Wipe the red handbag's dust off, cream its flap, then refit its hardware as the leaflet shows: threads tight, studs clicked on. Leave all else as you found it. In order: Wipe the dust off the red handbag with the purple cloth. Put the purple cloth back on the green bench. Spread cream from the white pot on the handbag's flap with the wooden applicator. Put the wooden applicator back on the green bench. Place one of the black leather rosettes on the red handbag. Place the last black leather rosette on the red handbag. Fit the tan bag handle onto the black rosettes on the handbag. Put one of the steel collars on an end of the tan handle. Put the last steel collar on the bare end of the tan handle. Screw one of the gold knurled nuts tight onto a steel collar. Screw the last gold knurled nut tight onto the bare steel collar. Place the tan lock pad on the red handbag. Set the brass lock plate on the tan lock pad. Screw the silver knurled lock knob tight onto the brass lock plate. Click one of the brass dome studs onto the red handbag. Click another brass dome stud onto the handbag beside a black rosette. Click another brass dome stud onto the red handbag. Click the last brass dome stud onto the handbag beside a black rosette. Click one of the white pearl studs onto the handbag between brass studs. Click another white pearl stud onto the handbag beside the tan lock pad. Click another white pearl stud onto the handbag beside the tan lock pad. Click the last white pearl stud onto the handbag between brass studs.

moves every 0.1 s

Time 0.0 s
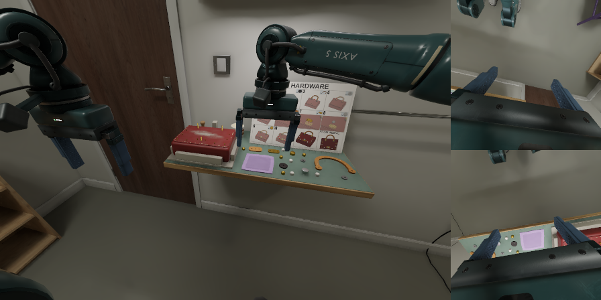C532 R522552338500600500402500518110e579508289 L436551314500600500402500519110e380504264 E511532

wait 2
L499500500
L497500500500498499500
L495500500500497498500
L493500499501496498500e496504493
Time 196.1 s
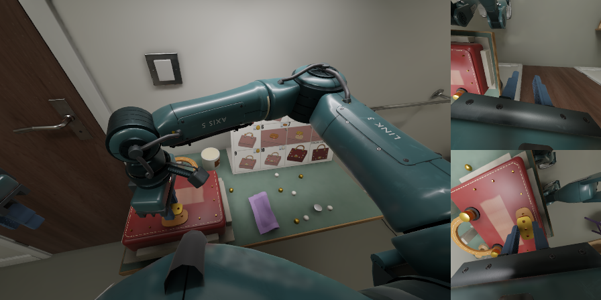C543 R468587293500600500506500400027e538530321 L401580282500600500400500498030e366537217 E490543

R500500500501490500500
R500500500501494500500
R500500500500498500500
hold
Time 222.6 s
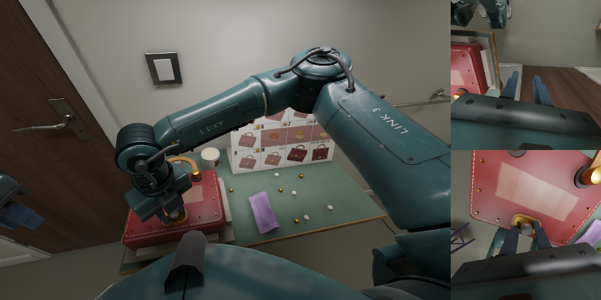C543 R468594293500600500570500572032e537524320 L401580282500600500400500498030e366537218 E490543

R500500500500443500500
R500500499500443500500
R500500500500443500500
R500500500500442500500
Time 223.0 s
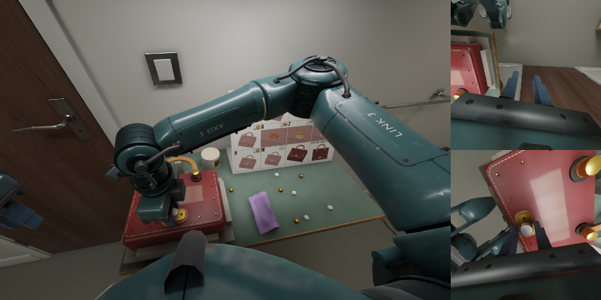C543 R468594293500600500484500599032e537527320 L401580282500600500400500498030e366537218 E490543

R500500500500443500500
R500500500500443500500e502501501
R500500500499443500500
R500500500500443500500
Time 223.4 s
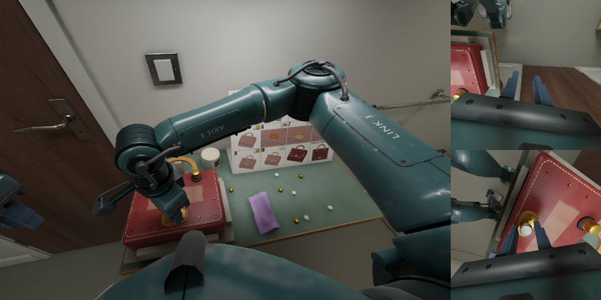C543 R468594293500600500416500554032e537529321 L401580282500600500400500498030e366537218 E490543

R500501500500443500500
R500500500500442500500
R500500500500443500500
R500500500500443500500
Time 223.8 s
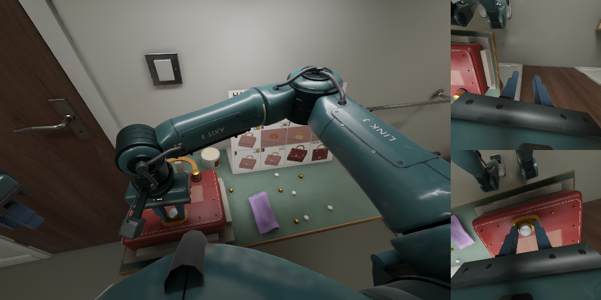C543 R468594293500600500403500474032e537531321 L401580282500600500400500498030e366537217 E490543

R500500500500443500500
R500500500500443500500
R500500500500443500500
R500500500500443500500
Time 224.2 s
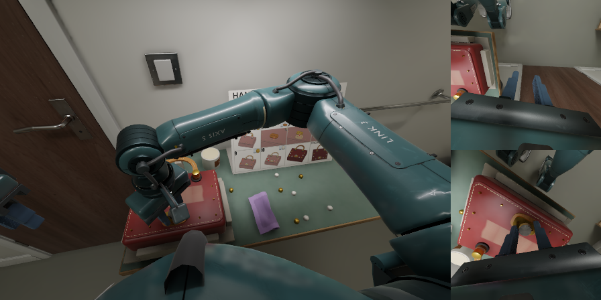C543 R468594293500600500453500412032e538533321 L401580282500600500400500498030e366537217 E490543

R500500500500442500500
R500500500500446500500
R500500500500466500500
R500500500500487500500
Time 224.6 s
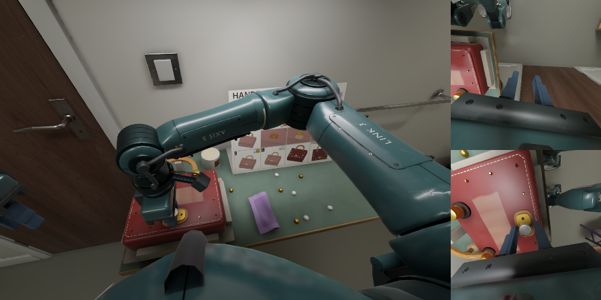C543 R468594293500600500522500402032e538534321 L401580282500600500400500498030e366537217 E490543

hold
hold
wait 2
R500501500
hold
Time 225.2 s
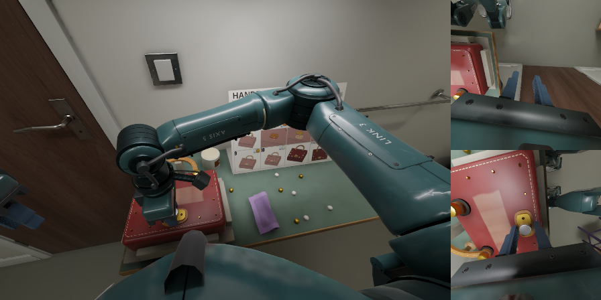C543 R468594293500600500523500403032e538534321 L401580282500600500400500498030e366537217 E490543

hold
hold
R500500500500523500468
R500500500500546499500
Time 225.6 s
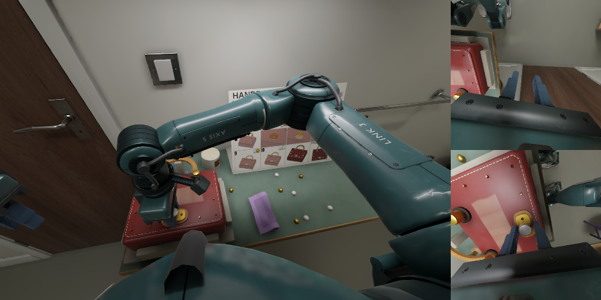C543 R468595293500600500502500400027e538534321 L401580282500600500400500498030e366537217 E490543

R500500500500556499500
R500500500500556500500e499493499
R500500500500557500500
R499500500500558500500
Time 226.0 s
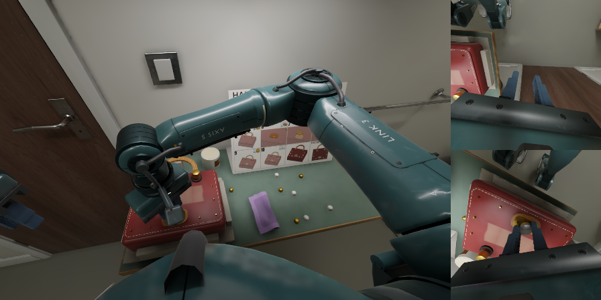C543 R468594294500600500436500423023e537532321 L401580282500600500400500498030e366537218 E490543

R499500499500558500500
R499500499501555500500
R499500499500542500500
R499500499500528500500
